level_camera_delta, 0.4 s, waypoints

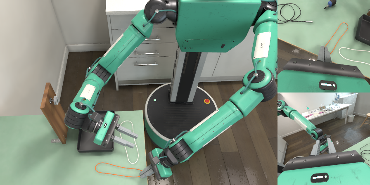R -24 747 351, 90 31 -30, -31 1 -95, 26. L 17 977 306, -67 71 -22, -31 1 95, 1. Camera 1021, 0 80 60, 100 0 0

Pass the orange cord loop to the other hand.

R500500500 L499339505500543500502
